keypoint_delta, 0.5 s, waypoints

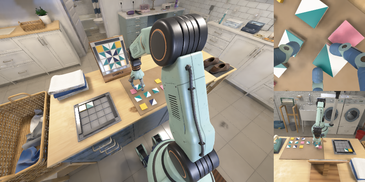R 18 536 452, 14 97 -21, -53 25 81, 47, tips 0 -41 146, 25 11 150, -24 11 149. Base. Camera 601, 0 79 61, 100 0 0

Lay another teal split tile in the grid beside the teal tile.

R325496432485503508506496487t500500500i487498496m513498496 B500500500
